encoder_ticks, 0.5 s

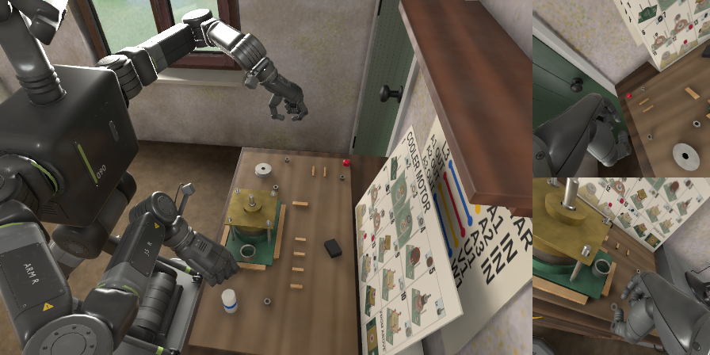R joints 89 44 -109 141 38 -92 112, 349 -144 29, 0 0 -100, 99 -17 0, 10, tips 18 29 106, 18 64 107, 6 43 75, -10 40 66, -21 39 60. L joints 100 68 -89 120 66 -75 58, 467 284 164, 0 0 -100, -100 -6 0, 9, tips 17 -30 106, 18 -64 108, 6 -43 74, -10 -40 66, -22 -39 59. Torso joints 290. Base. Camera 546 -530 744, -13 70 -70, 99 15 -3
3065,2546,811,3649,2477,999,3320,10,18,29,106,18,64,107,6,43,75,-10,40,66,-21,39,60,3187,2819,1036,3412,2796,1194,2711,9,17,-30,106,18,-64,108,6,-43,74,-10,-40,66,-22,-39,59,290,0,0,2048

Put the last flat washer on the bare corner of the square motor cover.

3045,2542,798,3640,2448,1004,3326,10,17,30,106,18,64,108,6,43,75,-11,40,66,-21,39,59,3186,2818,1036,3412,2796,1193,2712,9,18,-30,106,17,-64,108,6,-44,74,-10,-41,65,-22,-39,59,290,0,0,2048
